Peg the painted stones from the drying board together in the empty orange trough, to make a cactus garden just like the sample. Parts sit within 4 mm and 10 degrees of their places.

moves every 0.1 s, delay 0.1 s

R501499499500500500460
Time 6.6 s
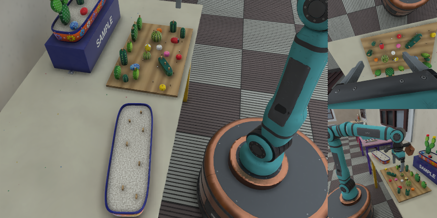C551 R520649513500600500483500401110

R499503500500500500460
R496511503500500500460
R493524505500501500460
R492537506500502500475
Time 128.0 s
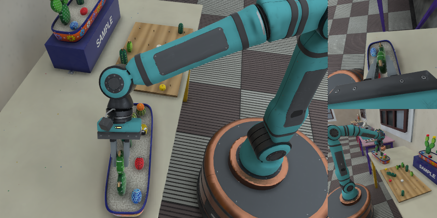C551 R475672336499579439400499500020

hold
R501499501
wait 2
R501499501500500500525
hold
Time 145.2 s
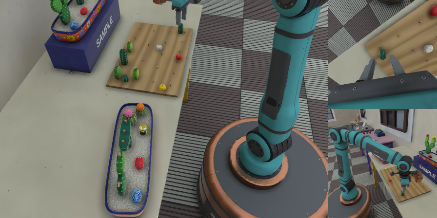C551 R523689534500600499449499414044

R500499498
hold
hold
R501509499501500500494
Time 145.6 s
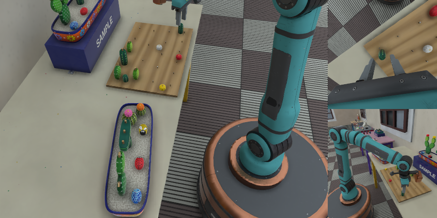C551 R523689534500600499449499414044

R500520499
R500528499
R500526499
R501519499
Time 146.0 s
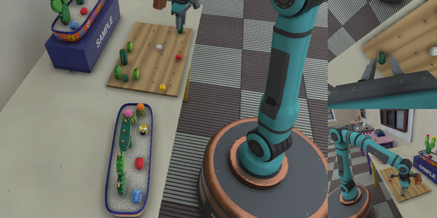C551 R523696534500600500449500414038

R501512499
R501505499
R501501499500501500500
hold
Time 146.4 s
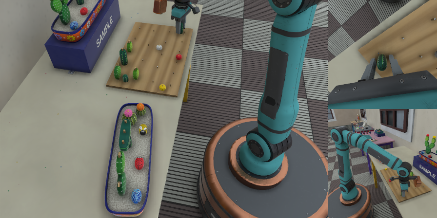C551 R523701534500600500448500414038

hold
hold
R500499499500500500463
hold
hold
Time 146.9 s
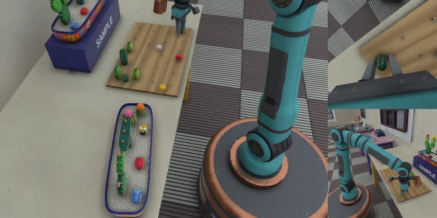C551 R523701534500600500448500415024

hold
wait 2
R501489499
R500479498
R498465491
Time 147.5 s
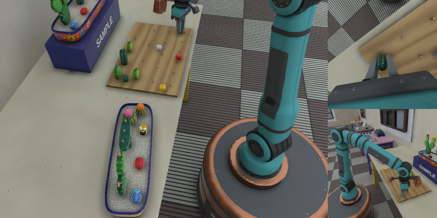C551 R523698534500600500448500415024

R495459481
R491460466
R487466453500501500500
R484475445
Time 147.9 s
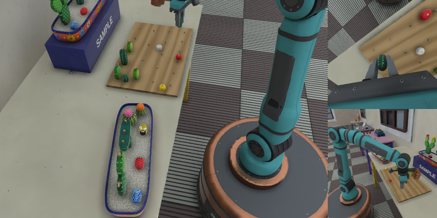C551 R520685524500600500448500415024

R483481441500502500500
R483486440
R483488439500502501500
R483490438
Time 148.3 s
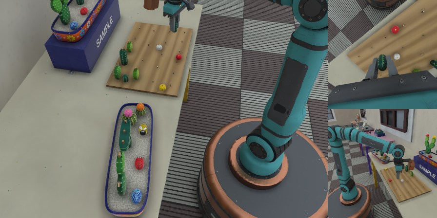C551 R513679502501600501446501416024

R482490438499502501500
R482490438499502500500
R482490439499502500500
R482490439500502500500
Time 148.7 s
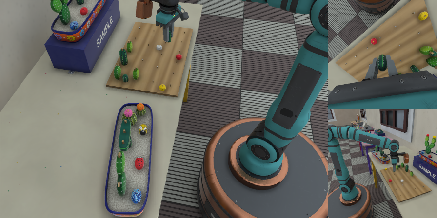C551 R507676483500600500444501417024

R483490438
R483490438499502501500
R482490438499502501500
R482490439499503500500
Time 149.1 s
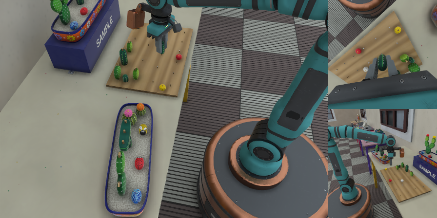C551 R500672458500600501442501419024

R482490439
R482491439499502500500
R482490439499502501500
R482490439499502501500
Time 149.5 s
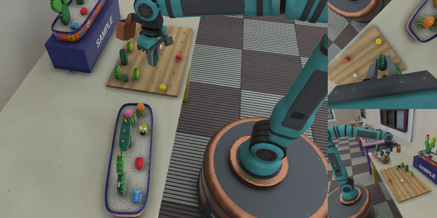C551 R493669436500600501440501420024

R482490439499502501500
R482490438499502500500
R482490438499502500500
R482490438500502500500
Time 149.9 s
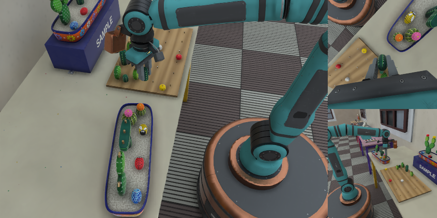C551 R486666413500600500438501422024

R481491439
R481491439499501500500
R482493440499502500500
R483497443
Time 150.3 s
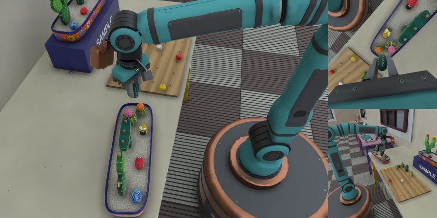C551 R479663391500600501436501423024

R485503449
R489510464
R494514480
R498513492
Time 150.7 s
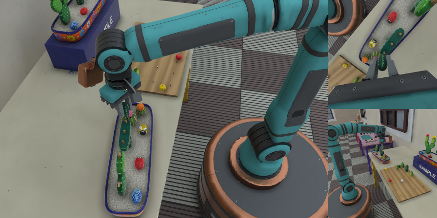C551 R475666377500600501436501423024

R500509498
hold
hold
hold
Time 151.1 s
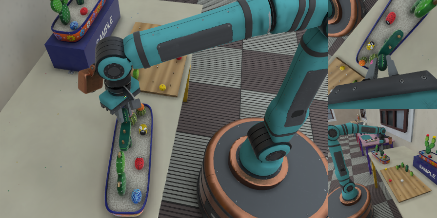C551 R474668376500600500436500423024

hold
hold
R501499501
R501499502
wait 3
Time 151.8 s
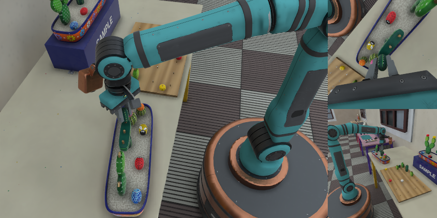C551 R474668376500600500436500423024

R501500500
R501503500
R501506500499500501500
R501508501
R501508501
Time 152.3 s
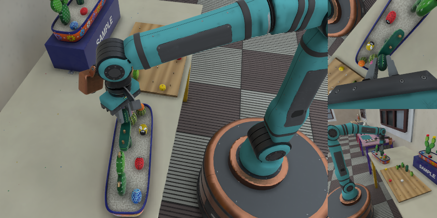C551 R474670376500600500436500423024

R501508501
R501507500
R501505500
R501500500
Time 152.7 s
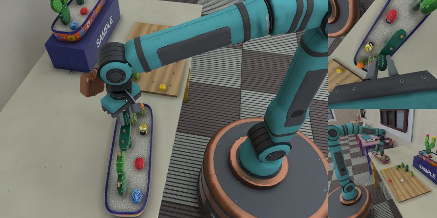C551 R474673376499600499436499423024

R501499500
hold
hold
R501499500500500500514
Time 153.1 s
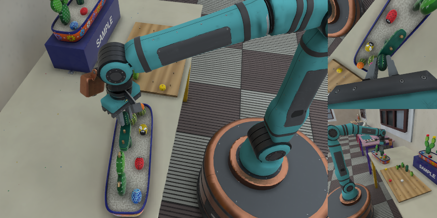C551 R474673376499600499436499423024

hold
hold
hold
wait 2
R501490501
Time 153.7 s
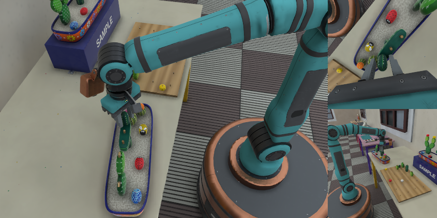C551 R474673376500600499436499423038

R501480501
R501468501
R501463503
R499468513500499500500
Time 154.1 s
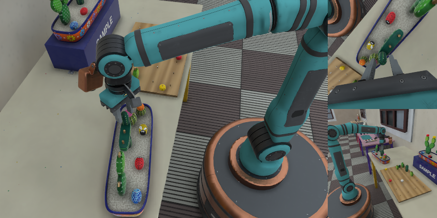C551 R474664377499600499436499423038

R497480525500498500500
R495495540500497500500
R493506550500495500500
R493513556501494500500
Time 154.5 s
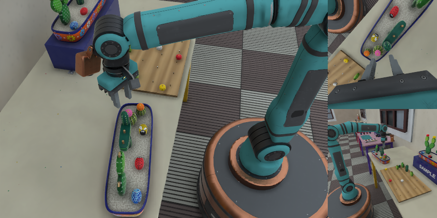C551 R472660389500600499439499421038

R493517558501493500500
R493518558501492500500
R493519559500492500500
R492519559500492500500
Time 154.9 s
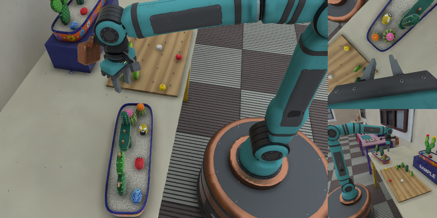C551 R469667410500600499447499415038

R492519559500492500500
R492520558501492501500
R493522557501492501500
R493526554501493500500
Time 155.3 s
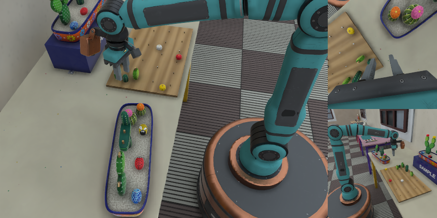C551 R466675432500600499455499411038

R494529551501493500500
R494533543501494500500
R496534534501495500500
R498531521
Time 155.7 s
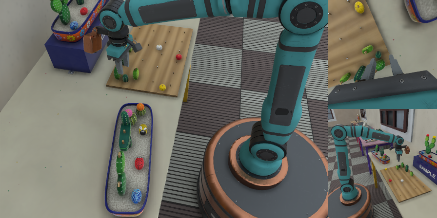C551 R464686448500600499463499407038

R500524510
R501514503
R501507500
hold
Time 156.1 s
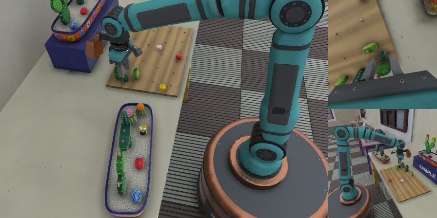C551 R464694451500600500463500407038

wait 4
R500499499
hold
hold
R501499499
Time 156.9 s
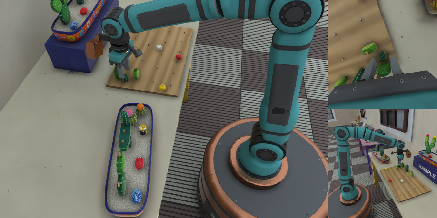C551 R464694451500600500463500407038

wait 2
R501510499500499501500
R501521499
R501524499
R500517499500499500500
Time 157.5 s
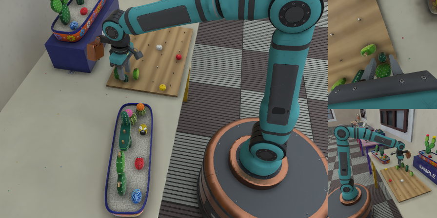C551 R464699451499600500464499407038

R501509499
R501503500
hold
hold
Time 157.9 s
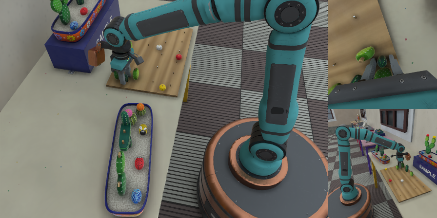C551 R464703451500600500465499406038

hold
R501499499500500500462
hold
hold
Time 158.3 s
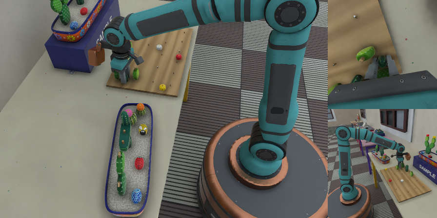C551 R464703451500600500465499406024

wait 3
R500489500
R500478498500501500500
R501463492501504500500
R503455483501507500500
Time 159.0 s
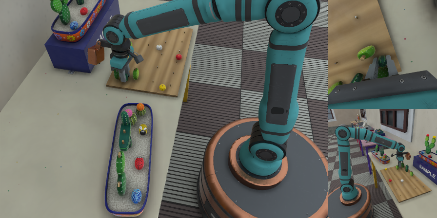C551 R464699451500600499465499406024

R505452469500511500500
R506456458500514500500
R507462449500517500500
R507466445500519500500
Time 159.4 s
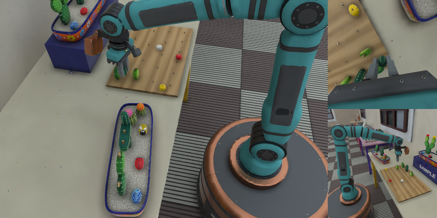C551 R465682439500600500451500413024

R507470443499521500500
R507472443499522500500
R508473442499523500500
R508473442499523500500
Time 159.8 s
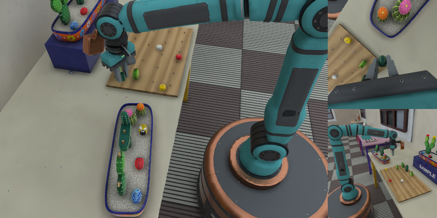C551 R467672421500600500432500427024

R508474441499524500500
R507475441499524500500
R508477440500523500500
R508479440499523500500
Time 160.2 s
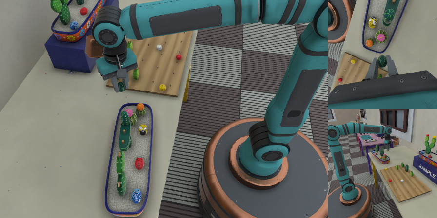C551 R470663399499600500413500450024

R508482439499522500500
R508487439499521500500
R508496440499518499500
R507505443499516500500
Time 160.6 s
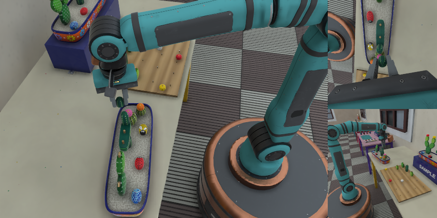C551 R473656374499600501402499480024

R506519454499514500500
R505529467499511500500
R503531482499507500500
R501526493500504500500
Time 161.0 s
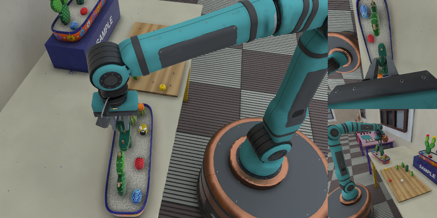C551 R474664358500600500400500496024

R501516499500502500500
R501509500
hold
hold
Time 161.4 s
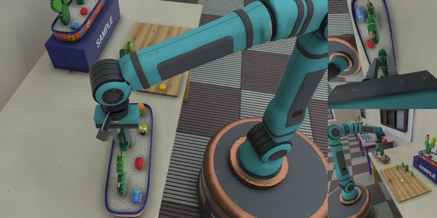C551 R474670357500600500400500499024

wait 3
R501499502
hold
hold
R502498501
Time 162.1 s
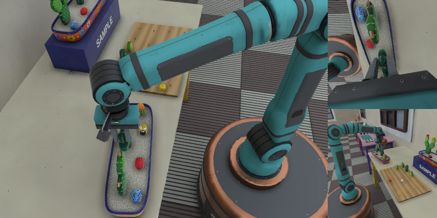C551 R474670357500600500400500499024

hold
hold
hold
R500501500500501500500
R500504500
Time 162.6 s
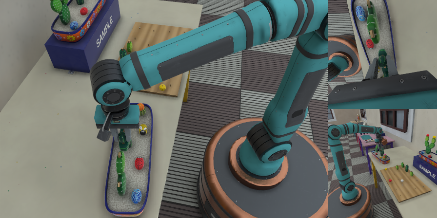C551 R474670357500600500400500499024

R500507500500501500500
R501508501
R501508501
R501508501
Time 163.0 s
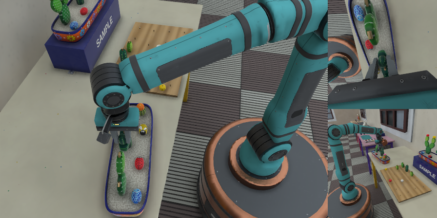C551 R474673357500600500400500500024

R501507501
R501505501
R501501501
R501499501
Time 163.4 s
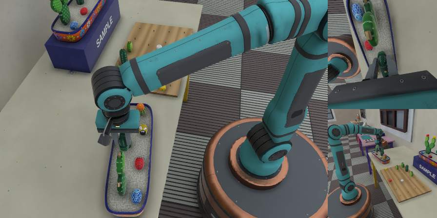C551 R474675357500600500400500500024

hold
hold
R501499500500500500521
hold
